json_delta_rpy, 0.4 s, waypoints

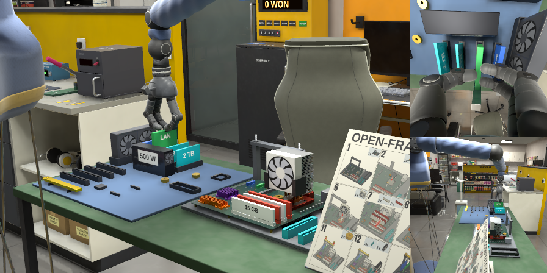R 869 -130 119, 0 0 -100, 43 90 0, 4, tips 0 -14 159, 15 13 160, -15 13 161. Base. Camera -961 -948 577, 91 34 -24, 34 -94 -4

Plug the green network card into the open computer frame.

{"arm": {"position": {"x": -21.6, "y": -35.0, "z": 49.5}, "grip": 0.00, "thumb": {"thumb_x": 0.0, "thumb_y": 13.5, "thumb_z": -8.6}, "index": {"index_x": 0.0, "index_y": -9.3, "index_z": -6.2}, "middle": {"middle_x": 0.0, "middle_y": -10.3, "middle_z": -6.1}}}
